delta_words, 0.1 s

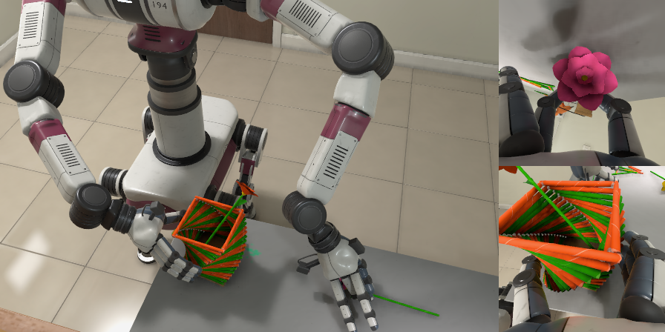R -118 847 562, 89 46 -9, -11 0 -99, 125, tips 0 -74 145, 23 70 147, 0 68 148, -23 67 148. L 241 885 472, 60 73 -33, 26 21 94, 1, tips 0 10 145, 23 -96 135, 0 -8 146, -23 -97 134. Camera 1661, 0 73 68, 100 0 0

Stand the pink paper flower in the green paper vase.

R right 0 close 4t500502501i500497501m500499500r500500500 L right 0 close 1t500494498i500501501m500509498r500502502
